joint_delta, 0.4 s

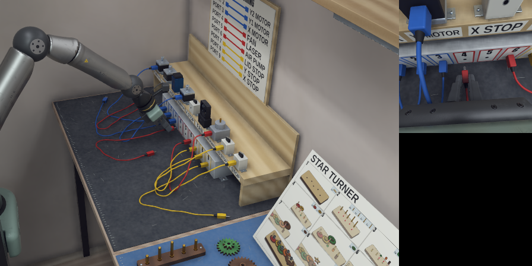R joints 55 37 -20 95 8 16 11, 245 -643 40, 5 -57 -82, -100 -8 0, 12. Torso joints 435. Camera -1267 -195 1025, 79 -30 -54, -33 -94 4

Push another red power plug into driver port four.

R524526513449504522490488
